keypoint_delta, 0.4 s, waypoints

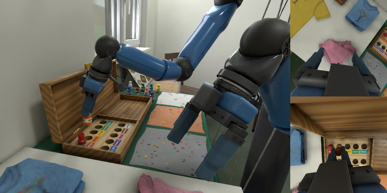R -187 259 581, -34 94 2, 5 -1 100, 19. L 86 196 279, -50 85 -16, -30 0 95, 94. Base. Camera 391, 1 33 95, 100 -4 0

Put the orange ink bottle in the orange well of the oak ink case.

R500545500500500503500500492 L500500501 B500500500
